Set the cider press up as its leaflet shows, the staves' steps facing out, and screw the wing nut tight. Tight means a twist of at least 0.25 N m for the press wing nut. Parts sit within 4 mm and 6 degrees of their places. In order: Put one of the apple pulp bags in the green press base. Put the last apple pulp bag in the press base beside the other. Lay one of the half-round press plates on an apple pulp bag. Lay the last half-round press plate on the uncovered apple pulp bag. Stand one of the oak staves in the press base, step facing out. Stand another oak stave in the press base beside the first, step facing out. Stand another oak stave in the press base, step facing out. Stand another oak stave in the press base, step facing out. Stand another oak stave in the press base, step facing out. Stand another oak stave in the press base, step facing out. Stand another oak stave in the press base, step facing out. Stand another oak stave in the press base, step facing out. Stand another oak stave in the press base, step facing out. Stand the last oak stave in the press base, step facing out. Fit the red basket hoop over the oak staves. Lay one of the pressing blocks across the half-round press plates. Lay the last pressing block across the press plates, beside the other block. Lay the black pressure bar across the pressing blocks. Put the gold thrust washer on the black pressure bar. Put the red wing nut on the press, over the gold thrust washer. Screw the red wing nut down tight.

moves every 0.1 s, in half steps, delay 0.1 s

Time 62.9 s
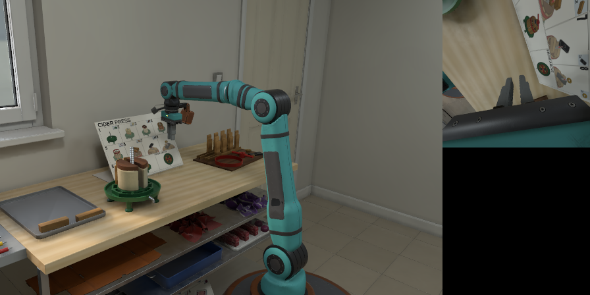C516 R448624701499600500435500576014

R577508627501488499500
R575508627501490499500
R577506627503490500500
R575508626501490499500
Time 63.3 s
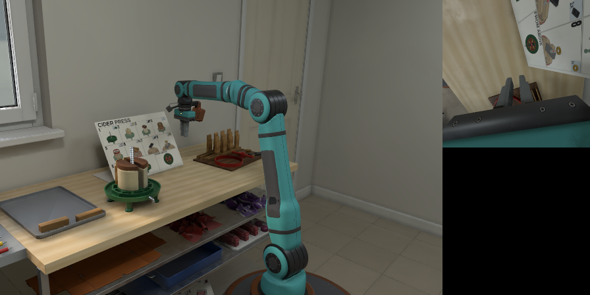C516 R462625724500600500429500571014

R576508627500488500500
R575510627500488500500
R574512627501490499500
R572512623502490499500
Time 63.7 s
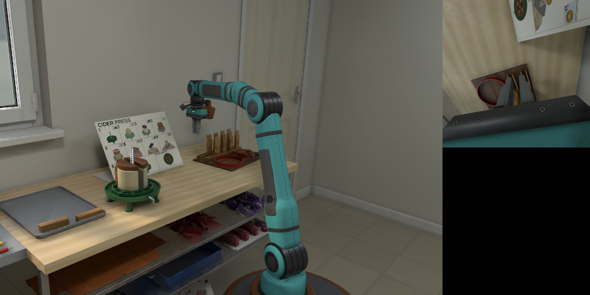C516 R476627748500600499424500566014

R567514614502490499500
R558518600502492499500
R543518571502494499500
R527518545
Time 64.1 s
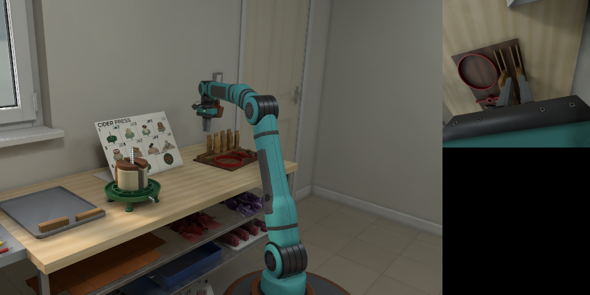C516 R488630769500600500421500561014

R513510520
hold
hold
hold
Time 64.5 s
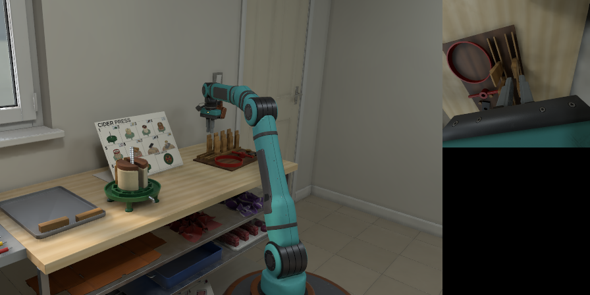C516 R492633775500600500420500560014

hold
hold
R499498496
R495498494
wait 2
R500496497
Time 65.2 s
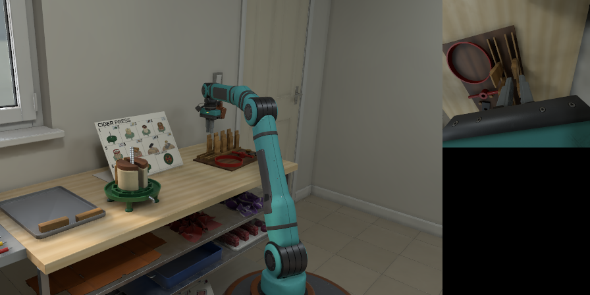C516 R491633775500600500420500560014

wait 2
R498508497501498502500
R498518497
R498526497
R499524498500500500497
